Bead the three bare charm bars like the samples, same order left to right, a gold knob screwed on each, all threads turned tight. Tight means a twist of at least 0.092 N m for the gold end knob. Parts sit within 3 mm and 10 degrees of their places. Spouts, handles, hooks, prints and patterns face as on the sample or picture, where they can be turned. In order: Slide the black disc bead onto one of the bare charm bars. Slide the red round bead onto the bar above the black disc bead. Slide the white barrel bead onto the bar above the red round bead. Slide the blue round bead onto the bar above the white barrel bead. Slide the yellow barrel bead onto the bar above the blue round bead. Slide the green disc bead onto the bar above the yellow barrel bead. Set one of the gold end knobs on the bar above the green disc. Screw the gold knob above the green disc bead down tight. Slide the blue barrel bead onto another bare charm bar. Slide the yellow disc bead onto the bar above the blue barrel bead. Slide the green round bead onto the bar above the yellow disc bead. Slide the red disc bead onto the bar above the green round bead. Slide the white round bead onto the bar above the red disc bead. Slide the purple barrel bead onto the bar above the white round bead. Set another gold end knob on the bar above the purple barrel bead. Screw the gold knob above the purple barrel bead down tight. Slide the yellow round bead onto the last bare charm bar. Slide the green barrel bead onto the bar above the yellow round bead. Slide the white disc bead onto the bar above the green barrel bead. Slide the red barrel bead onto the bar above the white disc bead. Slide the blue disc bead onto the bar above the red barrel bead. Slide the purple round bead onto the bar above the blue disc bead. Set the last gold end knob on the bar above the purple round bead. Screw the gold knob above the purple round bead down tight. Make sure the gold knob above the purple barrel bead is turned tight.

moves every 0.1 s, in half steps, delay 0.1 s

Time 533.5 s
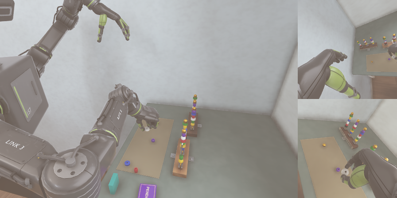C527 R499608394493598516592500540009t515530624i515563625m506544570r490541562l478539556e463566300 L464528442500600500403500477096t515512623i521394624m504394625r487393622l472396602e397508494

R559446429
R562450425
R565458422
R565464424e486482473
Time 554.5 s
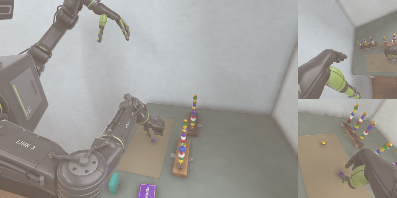C527 R502625403492598516592501539012t515528625i515566626m506544574r491541566l479539559e464576310 L464528442500600500403500477096t515512623i521394624m504394625r487393622l472396602e397507494

hold
R497512499
R497526499499500498500
R497532499
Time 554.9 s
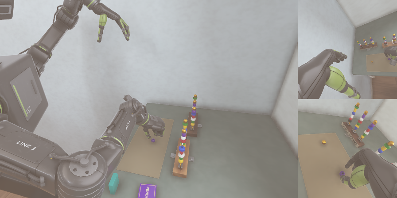C527 R502628403493599516592501539012t515528625i515566626m506544574r491541566l479539559e464578310 L464528442500600500403500477096t515512623i521394624m504394625r487393622l472396602e397507494

R499528498t500506500i501494500
R499518498
R497510499t500506500i501494500
Rt500502499i500498499
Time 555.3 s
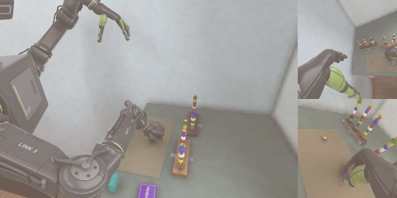C527 R502633403493599516592500539006t515532625i516562626m506544574r491541566l479539559e463580311 L464528442500600500403500477096t515512623i521394624m504394625r487393622l472396602e397507494

Rt500504498i500495498m500500498r499500499l500500499
Rm500500497r499500497l500500498
Rt500504499m500500497
Rm500500497r500500497l500500498
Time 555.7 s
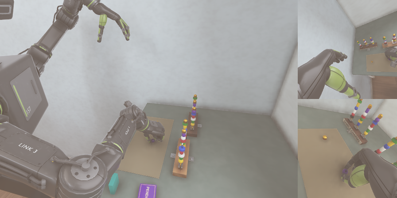C527 R502633403493599515592500539006t515532624i515561625m506544572r490540563l479539558e463580311 L464528442500600500403500477096t515512623i521394624m504394625r487393622l472396602e397507494

hold
R499494498
R500468496
R505438490e508464488
R514418475
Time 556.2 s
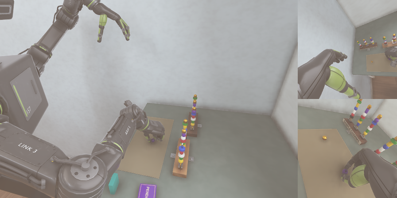C527 R502629402493599516592500539006t515532624i515561625m506544570r490540562l479539556e464576309 L464528442500600500403500477096t515512623i521394624m504394625r487393622l472396602e397507494

R524410457
R532412443
R537422435
R542430429
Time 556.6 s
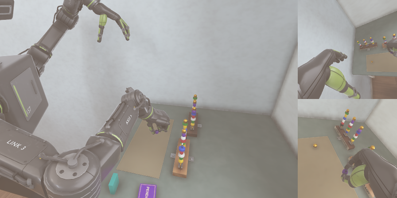C527 R508611392493599515592500539006t515532624i515561625m506544570r490540562l479539556e463567301 L464528442500600500403500477096t515512623i521394624m504394625r487393622l472396602e397507494

R545436425
R547444420e483470460
R549452420e485470465
R545464425
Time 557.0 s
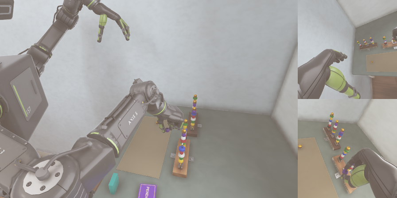C527 R518598375493599516592500540006t515532624i515561625m506544570r490540562l479539556e460560292 L464528442500600500403500477096t515512623i521394624m504394625r487393622l472396602e397507494

R537478435
R525484454500500500500
R514494475
R505498490
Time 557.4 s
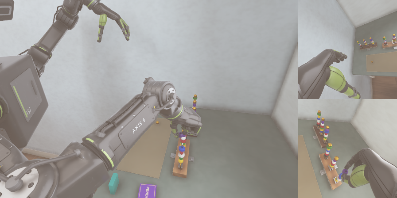C527 R526593363493598516592500540006t515532624i515561625m506544570r490540562l479539556e458559289 L464528441500600500403500477096t515512623i521394624m504394625r487393622l472396602e397508494

hold
hold
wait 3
R497498503
hold
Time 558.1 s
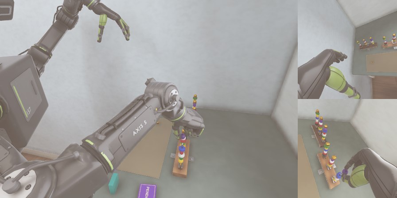C527 R526594363493598516592500540006t515532624i515561625m506544570r490540562l479539556e458559289 L464528441500600500403500477096t515512623i521394624m504394625r487393622l472396602e397508494

hold
hold
R500510500
R500522500
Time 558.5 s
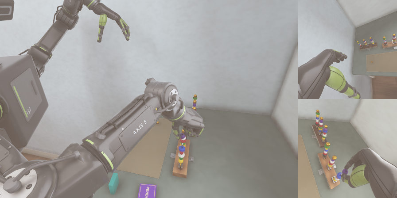C527 R526595363493598516592500540006t515532624i515561625m506544570r490540562l479539556e458560289 L464528441500600500403500477096t515512623i521394624m504394625r487393622l472396602e397508494

R500524500
R498518501
R498514501
R498514501
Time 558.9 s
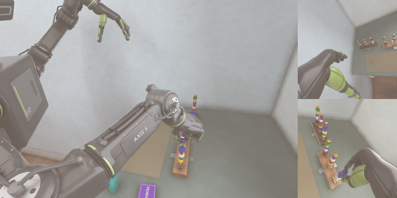C527 R526599363493598516592501540006t515532624i515561625m506544570r490540562l479539556e457562289 L464528441500600500403500477096t515512623i521394624m504394625r487393622l472396602e397508494

R498516501
R498518501
R498514501t502505499i500497499m500499499r500501499l500501499
R497510499t501503499i500498499
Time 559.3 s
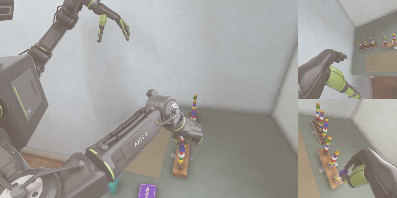C527 R526603363493598516592501540006t515532624i515561625m506544570r490541562l478540556e457564289 L464528441500600500403500477096t515512623i521394624m504394625r487393622l472396602e397508494

Rt500501500i500499500m500500499r500499500l501500500
R498500501t499499500i500501500m500501501r500499501l500499501
Rt500496500i500503500
Rt500497500
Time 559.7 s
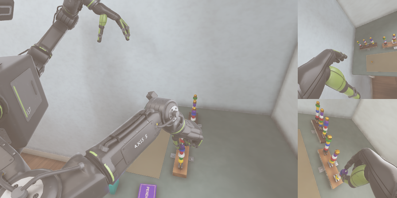C527 R526604363493598516592500540008t515530624i516562625m506545570r490540562l478539556e457564288 L464528441500600500403500477096t515512623i521394624m504394625r487393622l472396602e397508494

hold
Rm500499501r500500502l501500501
Ri499501500m500499503l501500502
Rr500500502
Rr500500502l500500502
Ri500501500m500500501
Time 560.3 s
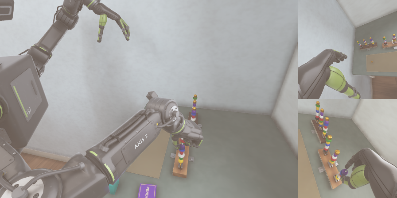C527 R526604363493598516592500540011t515528625i515565625m506544573r490540565l479539559e457564288 L464528441500600500403500477096t515512623i521394624m504394625r487393622l472396602e397508494

R496492501
R496466506
R495440515t500502500i500499500
R486436548497500499500t500505499i500497499m500500499r500500499l501500499e519468527
R477450581495500498500t500501500i500501500m500500501r500500501l501500500
